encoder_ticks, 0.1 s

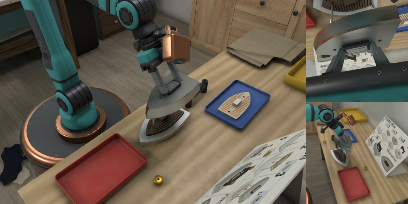R joints -7 -16 115 -1 48 1, 610 68 188, 53 6 -84, -11 99 0, 59. Camera 1005 -390 668, -53 51 -68, 70 71 -1
1966,1871,3358,2041,2592,2059,59

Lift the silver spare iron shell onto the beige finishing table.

1977,1942,3330,2048,2547,2045,47
